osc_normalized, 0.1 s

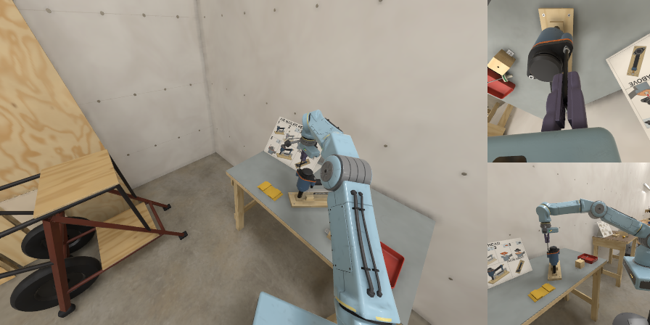R 730 158 1090, -1 0 -100, 83 55 -1, 4. Camera 20 214 1582, 73 27 -63, 34 -94 0

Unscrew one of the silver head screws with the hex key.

[0.003, 0.009, 0.000, 0.001, 0.002, 0.304, 1.00]
